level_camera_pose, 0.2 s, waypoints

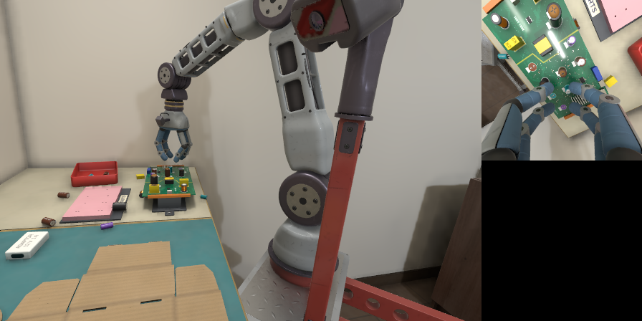R -206 228 827, -1 100 -1, -97 0 25, 22, tips 19 -19 147, 18 19 147, -18 19 147, -18 -19 147. Base. Camera 1129, 2 26 96, 100 -8 0
R448557457499600499403500525022t500500500i500500500m500500500r500500500 B500500500

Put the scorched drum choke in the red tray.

R456558456500600499403500525023
